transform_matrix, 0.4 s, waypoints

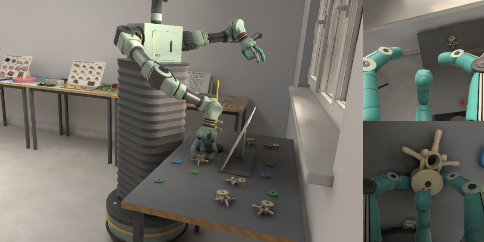R 555 -113 9, 3 -26 -97, -94 -35 6, 38, tips 0 -28 136, 27 19 148, 18 -11 95. L 447 410 437, 52 28 -81, 69 -70 20, 50, tips 0 34 139, 39 -23 147, 18 11 95. Base. Camera 1461 -1083 523, -71 66 -25, 67 74 5
right matrix: 0.349 -0.937 0.034 0.555 -0.903 -0.346 -0.256 -0.113 0.251 0.059 -0.966 0.009; gripper: 0.038; thumb: 0.000 -0.028 0.136; index: 0.027 0.019 0.148; middle: 0.018 -0.011 0.095
left matrix: 0.508 0.686 0.521 0.447 0.656 -0.700 0.282 0.410 0.558 0.199 -0.806 0.437; gripper: 0.050; thumb: 0.000 0.034 0.139; index: 0.039 -0.023 0.147; middle: 0.018 0.011 0.095
base: 0.000 0.000 0.000

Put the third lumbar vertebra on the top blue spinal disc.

right matrix: 0.349 -0.937 0.034 0.554 -0.903 -0.346 -0.255 -0.113 0.250 0.058 -0.966 0.025; gripper: 0.023; thumb: 0.000 -0.020 0.132; index: 0.021 0.011 0.146
left index: 0.040 -0.023 0.147; middle: 0.017 0.011 0.095
